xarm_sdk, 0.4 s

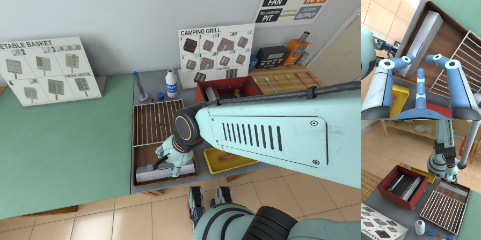R 174 247 106, -6 28 -96, 99 17 -1, 29, tips 0 -24 147, 19 11 147, -19 11 147. Base. Head 0 57. Camera 47 210 576, 54 0 -84, 0 -100 0
arm.set_servo_cartesian([173.6, 246.6, 106.4, -179.6, -16.7, 99.8])
arm.set_gripper_position(175)
arm.move_thumb(0.0, -23.5, 147.0)
arm.move_index(19.2, 11.1, 146.9)
arm.move_middle(-19.2, 11.2, 146.7)
base.move(0.0, 0.0, 0.0)
head.move(-0.1, 57.4)

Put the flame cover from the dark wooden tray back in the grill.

arm.set_servo_cartesian([173.7, 249.1, 100.5, -179.5, -17.0, 99.6])
arm.set_gripper_position(177)
arm.move_thumb(0.0, -22.6, 147.1)
arm.move_index(19.3, 11.6, 146.2)
arm.move_middle(-19.9, 11.7, 147.0)
